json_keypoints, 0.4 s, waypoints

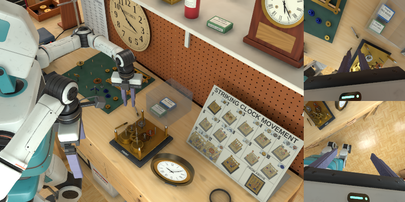R 301 -265 412, 0 0 -100, 0 -100 0, 128. L 454 216 128, 1 0 -100, 97 -25 1, 25. Base. Camera 465 -866 1199, 6 71 -70, 100 -10 -1
{"right": {"points": [301.5, -265.3, 531.5, 301.4, -191.0, 411.8, 301.3, -339.0, 411.3]}, "left": {"points": [453.3, 216.6, 248.0, 476.3, 210.5, 128.2, 432.6, 222.0, 127.8]}, "base": [0.0, 0.0, 0.000]}

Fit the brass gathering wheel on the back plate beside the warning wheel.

{"right": {"points": [301.5, -265.2, 531.6, 301.5, -191.0, 411.7, 301.4, -339.0, 411.5]}, "left": {"points": [380.1, 340.0, 247.6, 402.1, 333.5, 127.6, 358.7, 345.9, 127.5]}, "base": [-0.1, 0.0, 0.000]}
